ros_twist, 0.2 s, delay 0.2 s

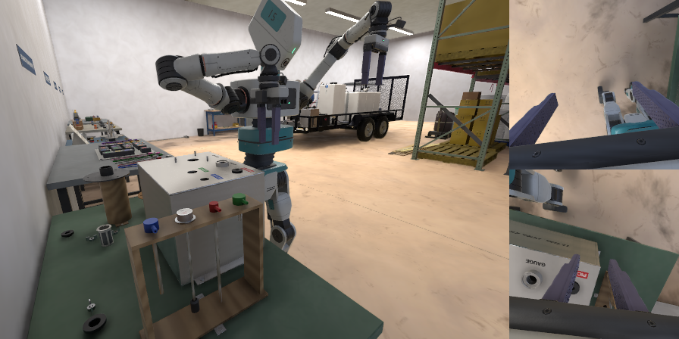R 339 -289 392, 0 0 -100, 100 0 0, 49. L 453 208 587, 0 0 -100, 0 -100 0, 128. Base. Camera 893 -857 522, -71 64 -28, 67 74 -2

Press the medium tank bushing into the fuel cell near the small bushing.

right_twist: {linear: {x: 0.000, y: 0.000, z: 0.000}, angular: {x: 0.00, y: 0.00, z: 0.00}}
right_gripper: {position: 0.049}
left_twist: {linear: {x: 0.000, y: 0.000, z: 0.000}, angular: {x: 0.00, y: 0.00, z: 0.00}}
left_gripper: {position: 0.128}
cmd_vel: {linear: {x: -0.047, y: 0.000}, angular: {z: 0.01}}
